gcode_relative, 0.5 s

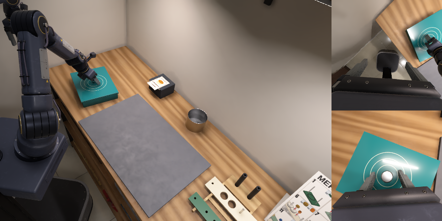R 547 -213 930, 38 -19 -90, -46 -89 0, 65. L 472 58 1154, 0 0 -100, 0 -100 0, 110. Base. Camera -399 -638 1791, 68 -1 -73, 11 -99 12

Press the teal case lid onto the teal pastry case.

T1 G91 G1 X0.0 Y0.5 Z15.0 A0.0 B0.0 C0.0 S69.8
